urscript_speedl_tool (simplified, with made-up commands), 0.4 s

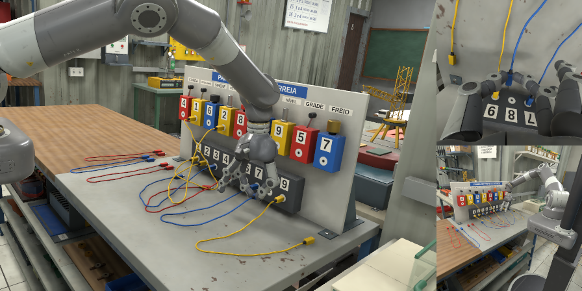R 138 379 916, 8 100 2, -78 5 62, 7, tips 0 -14 174, 30 97 175, 0 16 176, -30 102 173. Base. Camera 467, 2 27 96, 100 -9 0

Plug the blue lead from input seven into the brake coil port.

speedl(in_tool([0.015, -0.018, -0.080, -0.04, -0.10, 0.01]), a=5)
rq_move(255)
set_thumb([0.000, 0.000, 0.000])
set_index([0.000, -0.008, 0.002])
set_middle([0.000, 0.000, 0.000])
set_ring([0.000, -0.009, 0.003])
set_base([0.000, 0.000, 0.000])
